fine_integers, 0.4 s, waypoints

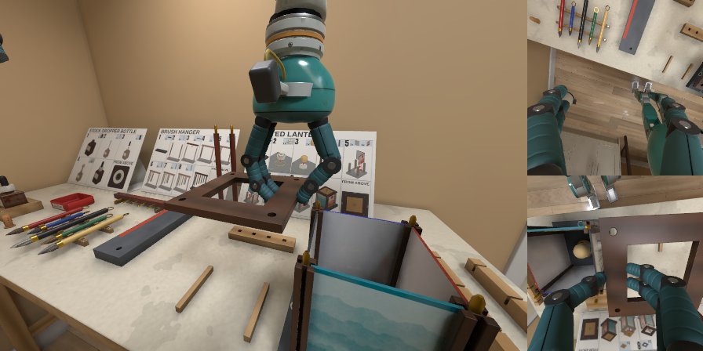R 416 -7 206, 1 0 -100, 30 95 0, 25, tips 0 -20 144, 12 22 146, -12 22 146. L 415 419 376, -1 0 -100, 1 -100 0, 126, tips 0 75 145, 12 -74 147, -12 -74 147. Base. Camera 201 7 292, 95 7 -29, 8 -100 0
41648,-746,20567,4750,30975,33,2454,0,-1987,14381,1152,2179,14571,-1151,2175,14606,41524,41922,37628,-31386,-169,170,12610,0,7514,14544,1152,-7404,14655,-1151,-7404,14655,0,0,0

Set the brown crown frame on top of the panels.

37798,-11319,21731,4773,31014,283,1011,0,739,13028,1151,-95,13681,-1151,-199,13703,41537,41940,37638,-31382,-169,165,12610,0,7515,14544,1152,-7404,14655,-1152,-7404,14655,4,-6,-1
